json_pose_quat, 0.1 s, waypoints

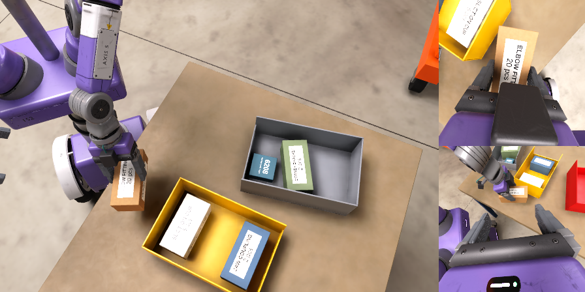R 445 -46 335, 13 75 -65, 99 -13 5, 94. L 482 151 137, 39 1 -92, -30 -94 -14, 72. Camera 857 296 946, -42 12 -90, 32 95 -3
{"right": {"position": [0.445, -0.046, 0.335], "rotation": [0.256, -0.677, -0.607, -0.329], "gripper": 0.094}, "left": {"position": [0.482, 0.151, 0.137], "rotation": [0.037, -0.966, 0.165, -0.198], "gripper": 0.072}}

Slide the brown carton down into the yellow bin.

{"right": {"position": [0.445, -0.046, 0.336]}, "left": {"position": [0.498, 0.163, 0.172], "rotation": [0.037, -0.965, 0.166, -0.199], "gripper": 0.062}}
